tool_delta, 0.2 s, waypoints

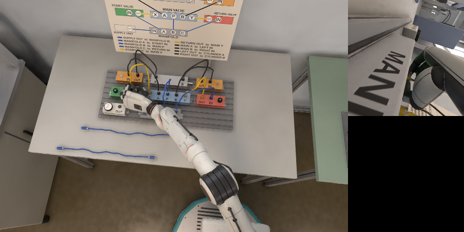R -211 1169 561, -17 35 92, -99 -5 -16, 0, tips 24 56 151, 26 81 156, 9 64 89, -14 61 80, -31 59 72. Base. Camera 1230, 0 95 32, 100 0 0

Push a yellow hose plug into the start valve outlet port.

R498500500500500500500t502505499i502490494m500498507r500497504l501498503 B500500500
